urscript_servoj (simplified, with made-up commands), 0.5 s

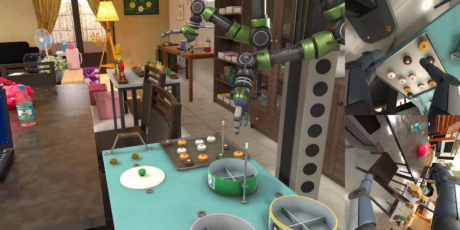R joints 12 -12 135 0 -109 0, 475 -307 1146, 79 -17 -59, 58 -13 80, 126, tips 0 -75 146, 12 74 147, -12 74 147. L joints -12 -36 113 -42 -70 -91, 243 258 895, 1 1 -100, 44 90 2, 79, tips 0 46 144, 12 -51 147, -12 -50 147. Torso joints 816. Base. Camera 515 1289 1288, -2 -95 -31, -100 3 -3
right: servoj([0.2111, -0.2173, 2.3555, -0.0004, -1.9003, 0.0002])
right: rq_move(0)
right: set_thumb([0.000, -0.075, 0.146])
right: set_index([0.012, 0.074, 0.147])
right: set_middle([-0.012, 0.074, 0.147])
left: servoj([-0.2112, -0.6359, 1.9676, -0.7403, -1.2266, -1.5932])
left: rq_move(95)
left: set_thumb([0.000, 0.046, 0.144])
left: set_index([0.012, -0.051, 0.147])
left: set_middle([-0.012, -0.050, 0.147])
set_torso([0.816])
set_base([0.000, 0.000, 0.0000])

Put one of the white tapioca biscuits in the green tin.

right: servoj([0.2108, -0.2165, 2.3546, -0.0004, -1.9005, 0.0003])
left: servoj([-0.3315, -0.5248, 1.9214, -0.7344, -1.3930, -1.5802])
left: rq_move(148)
left: set_thumb([0.000, 0.031, 0.146])
left: set_index([0.012, -0.038, 0.147])
left: set_middle([-0.012, -0.038, 0.147])
